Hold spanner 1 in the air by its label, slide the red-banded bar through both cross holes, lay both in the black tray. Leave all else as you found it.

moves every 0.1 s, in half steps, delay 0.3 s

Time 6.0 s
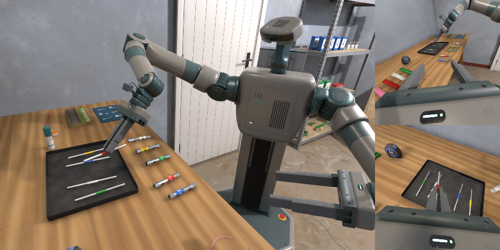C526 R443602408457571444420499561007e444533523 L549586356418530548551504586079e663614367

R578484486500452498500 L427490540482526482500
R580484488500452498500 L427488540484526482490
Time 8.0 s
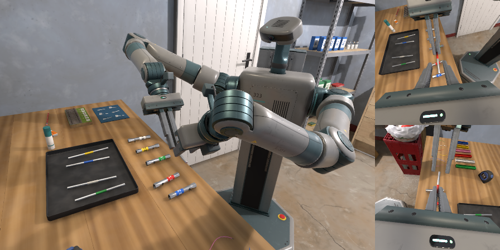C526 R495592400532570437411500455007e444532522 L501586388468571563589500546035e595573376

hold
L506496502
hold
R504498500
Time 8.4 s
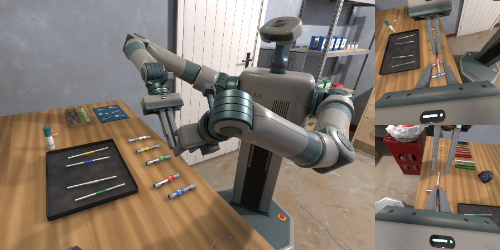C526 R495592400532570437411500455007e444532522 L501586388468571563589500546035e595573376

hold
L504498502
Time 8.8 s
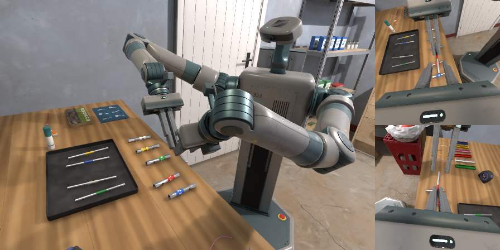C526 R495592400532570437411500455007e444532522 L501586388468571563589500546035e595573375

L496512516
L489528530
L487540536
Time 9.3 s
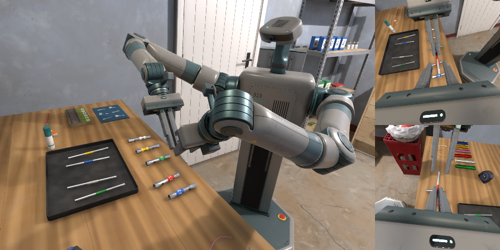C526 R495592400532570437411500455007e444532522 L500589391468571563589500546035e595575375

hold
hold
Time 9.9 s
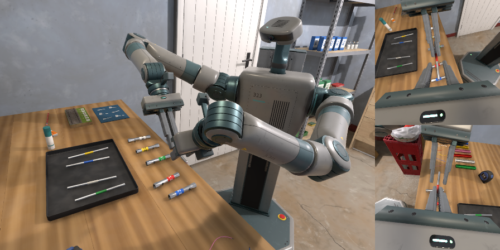C526 R495592400532570437411500455007e444532522 L499593393468571563589500546028e595580376

hold
hold
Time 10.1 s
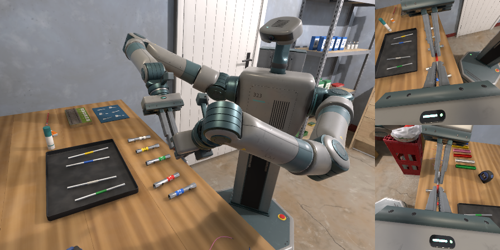C526 R495592400532570437411500455007e444532522 L499593393468571563589500545007e594579376

R502498502500500502523
hold
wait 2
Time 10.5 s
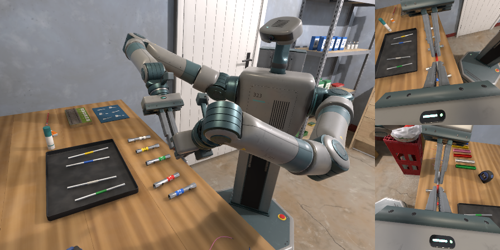C526 R495592400532570437411500455021e444532522 L499593393468571563589500545007e594579376

R500492510 L508498490
R491480526 L517498474
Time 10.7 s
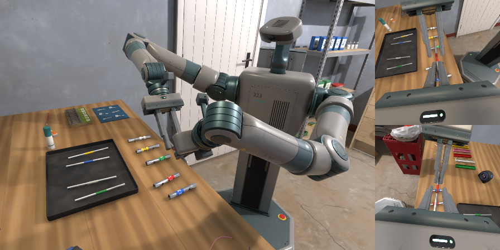C526 R495592400532571437411500455030e444532522 L499593393469571563589500545007e594579376

R485474540502508500500 L529498449500498502500
R481480542502520500500e499520546 L540498425502494504500
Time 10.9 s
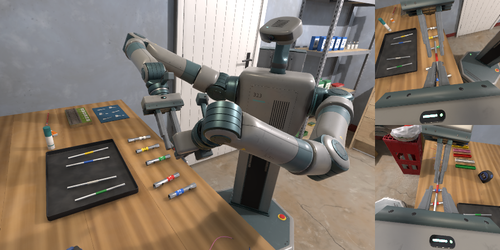C526 R495592400532571437411500455030e444532522 L499593393469571563589500545007e594579376

R487496530504532500503 L538502419506486508500
R494512512504538498500 L528510431512478512500e557532471
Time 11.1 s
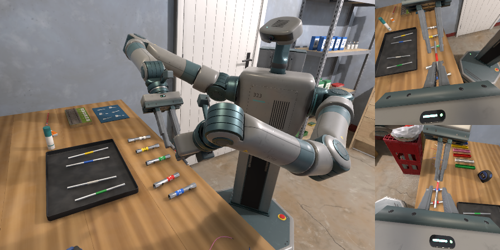C526 R493590403531571436410500456030e444534526 L501594390468571563589500545007e595579375

R502522500506542498503 L509518456516470516500
R504528496506542500500 L495520478518466518500
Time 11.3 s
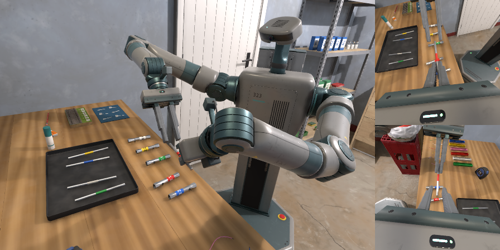C526 R492589407526571435407500463031e444535530 L504594382465569563588501548007e599579373

R506528498504542500500 L486518494518464520500
R504528498504542500500 L484516500520464520500
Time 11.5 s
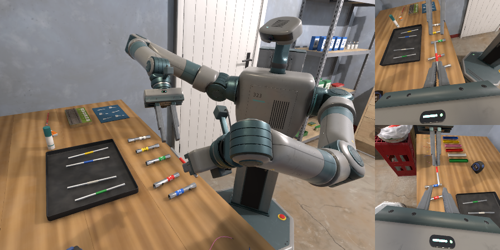C526 R491591407518572433403501475034e445531529 L505595377457565563584502555007e605583370

R504528498504544498504 L484516500520464520500
R504526498504544498500 L486516498520464520500
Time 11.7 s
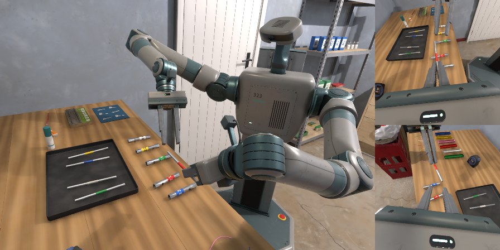C526 R492593406510573432401501487034e447526526 L504597376447559561577504564007e610591369

R504528498504544498500 L486518494518464520500
R504528498504542500500 L488518494518466520500
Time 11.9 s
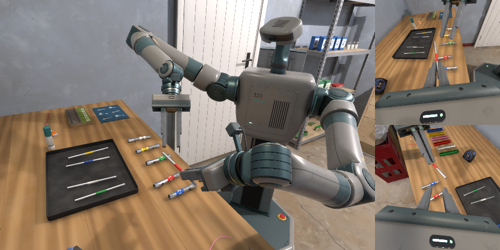C526 R492596406501574433400502500038e449522522 L502599376437553557569504572007e615599369

R504528498504542500503 L488516496518466520500
R504526496504542500500 L488514496518468520500
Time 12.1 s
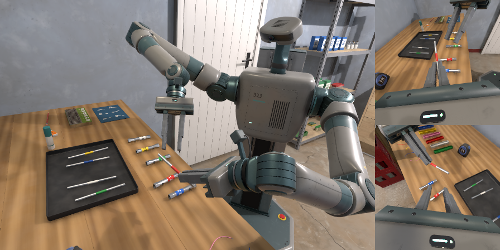C526 R492599406491575434401502517038e450519515 L500601375426544551559504581007e620606369

R504526496504544498500 L492510496514474516500
R504528498504544498500 L494508498512480512500
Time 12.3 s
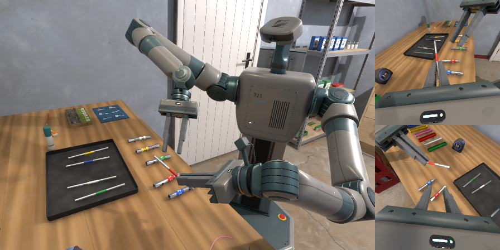C526 R492601406485576436403502526041e452516508 L499602375421539547552503585007e624614371

R506528502504544500503e527494395 L498504500508488508500
R506528504504542500500e520514396
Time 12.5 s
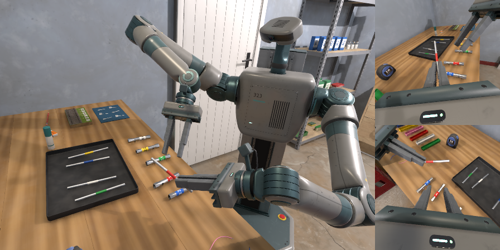C526 R492604405475577441409502541041e455513500 L498604374414531540543501590007e627620373

R508528504504542500500e514526400
R506526504504540500500e512530408
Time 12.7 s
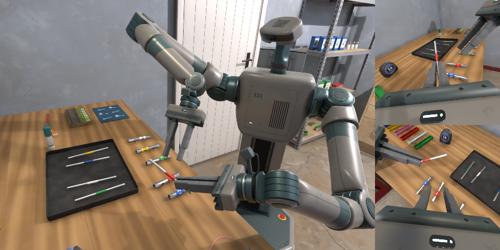C526 R492607405468577445415502553044e457511491 L498604374412529538540500592007e628623374

R506522502502536500500e514528420
R506516502502528500500e515518438
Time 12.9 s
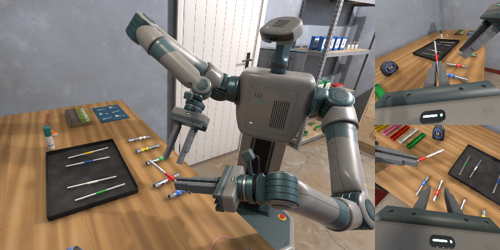C526 R493609405461578451422501563044e459513483 L498604374412528538539500592007e629624374

R504512502502518500503
hold
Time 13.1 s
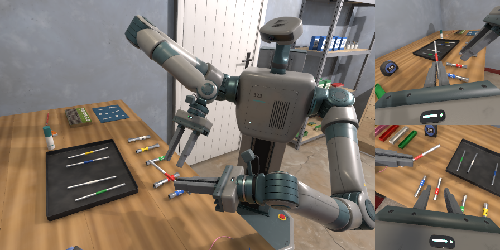C526 R493611405457578455428501569044e460516476 L498604374412528538539500592007e629624374

R502500502
hold
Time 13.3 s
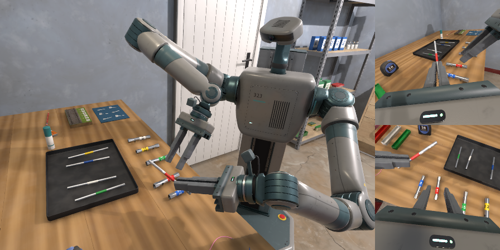C526 R493612405455579458433500574047e461517471 L498604374412528538539500592007e629624374

hold
hold
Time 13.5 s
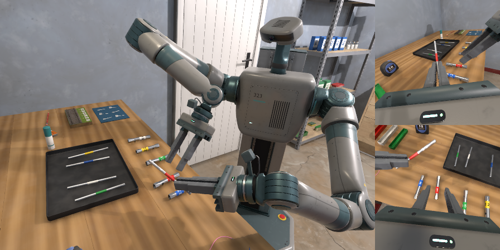C526 R493613406454579459434500575047e461517471 L498604374412528538539500592007e629624374

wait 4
L500498502
hold
hold
hold
R496512496500502500500
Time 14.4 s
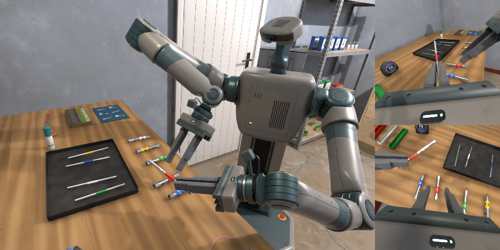C526 R493613406454579459433500575047e461517471 L498604374412528538539500592007e628624374

R488528490
R482546486
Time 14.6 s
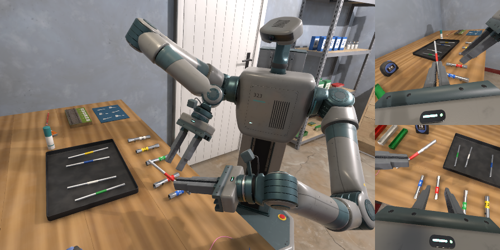C526 R493613406454579459433500575047e461517471 L497604374412528538539500592007e628624374

R480552486500502500500
R488546490
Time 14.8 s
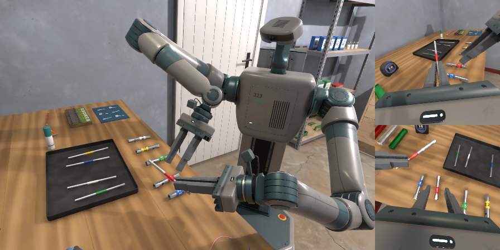C526 R492616404454579460434500575047e461518470 L497604374412528538539500592007e628624374

R494536496
R502520500
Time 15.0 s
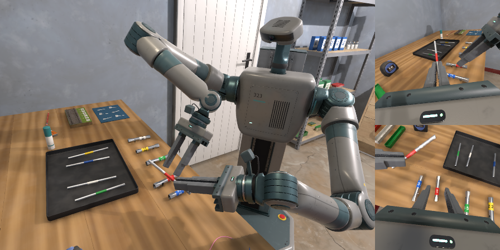C526 R490619403454579460434500575047e460521468 L497605374412528538539500592007e628624374

hold
hold
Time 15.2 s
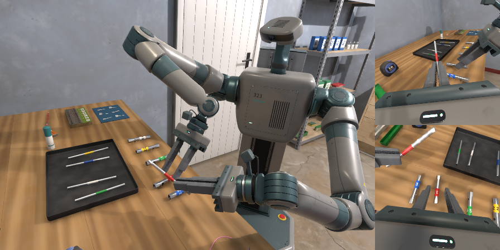C526 R489623403454579460435500576047e459524466 L497605374412528538539500592007e628624374

R502498500500500500460
R502498500500500500460
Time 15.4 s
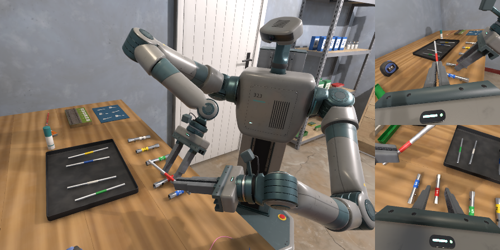C526 R490624403454579460435500576047e459525465 L497604374412528538539500592007e628624374

R502498500500500500460
hold
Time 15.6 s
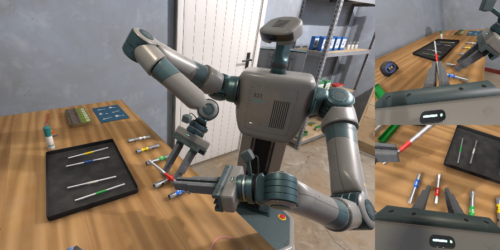C526 R490624403454579460435500576040e459525465 L497604374412528538539500592007e628624374

R502498502
hold
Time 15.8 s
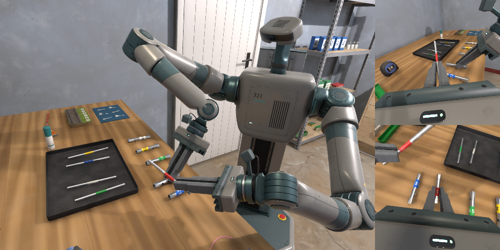C526 R490624402454579460435500576014e459525465 L497604374412528538539500592007e628624374

hold
R502478502 L498498504
R500452500 L494498506
R492418498500496500500
R482398496500490500500 L498496504
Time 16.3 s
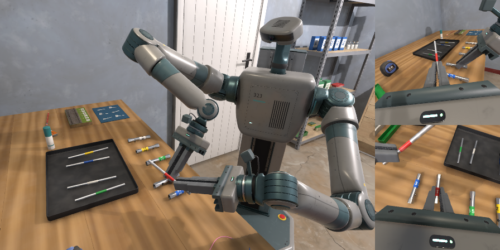C526 R489624403454579460435500576014e459524466 L497605374412528538539500592007e628624374

R458392493500480502500
R436400488498470502500
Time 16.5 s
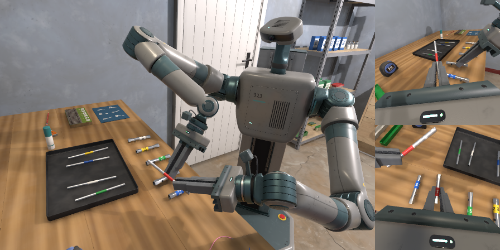C526 R489618402454579460434500575014e460521469 L496605375412528538540500592007e628624375

R416418484498462502500e441532643
R410434482498458500500e439554637
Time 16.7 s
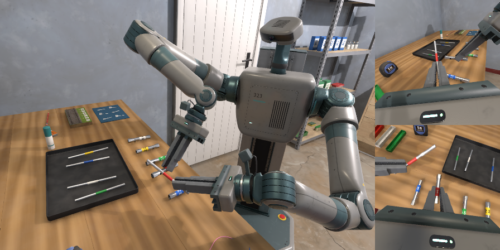C526 R485607401457579457429500570014e458517479 L496604375412528538539500592007e627624375

R412446482500458500500e447562617
R420454484500460502500e462556595 L500498502
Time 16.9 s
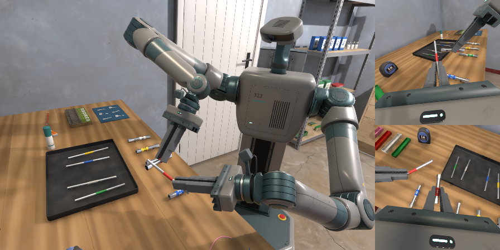C526 R480601400461579453423500564014e453518491 L496604375412528538539500592007e627624375

R438462487498468502500e476542565 L492498506
R456472491498476502500e485530542 L478496511
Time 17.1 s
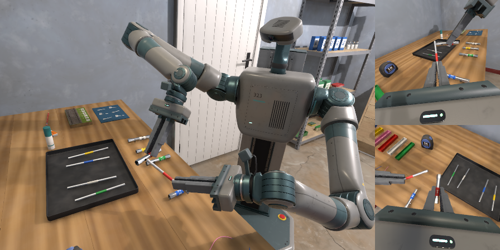C526 R470596398469579448414501551014e448523503 L496604375412528538539500592007e627623375

R476482495 L464496517
R490492500500494502500 L455496521500498500500
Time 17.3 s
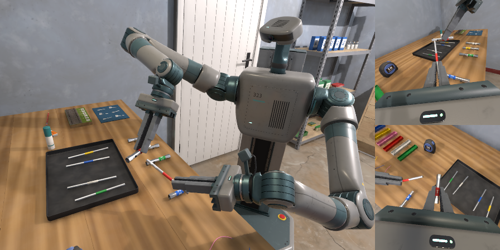C526 R465593397473579445410500544014e446527510 L496605375412528538539500592007e627624375

L459498521
L468496517
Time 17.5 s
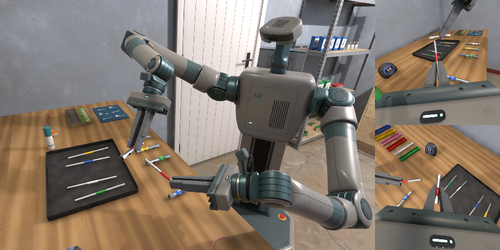C526 R462592397476579443408500540014e445529513 L493604376412528538540500592007e624623375

hold
L494496506
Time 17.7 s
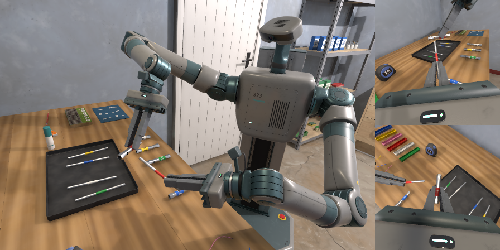C526 R462592397476579443408500539014e445529513 L488604378412528538539500592007e621622376

hold
L502498502
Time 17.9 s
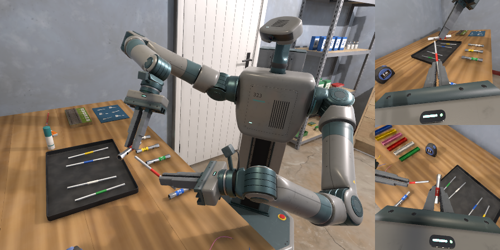C526 R462592397476579443408500539014e445529513 L486604379412528537539500592007e619622377

hold
hold
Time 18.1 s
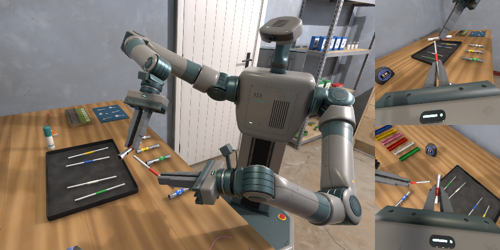C526 R462592397476579443408500539014e445529513 L486604379412528537539500592007e619622377

L494494504500500502500
L486492506
L480492508
L480494508
